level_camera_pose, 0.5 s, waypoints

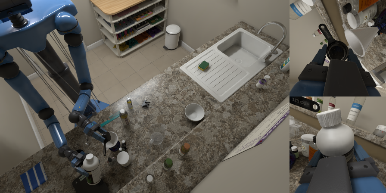R -364 1048 136, 90 -2 -44, -40 -48 -79, 89. L -286 965 298, 83 27 -48, 13 76 64, 67. Base. Camera 1215, -4 86 52, 100 4 0
R409762284590498456460452421089 L428741325583527452513576564067 B500500500

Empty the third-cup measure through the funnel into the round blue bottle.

R409762284590498456460453421083 L435741326553567447464574557066
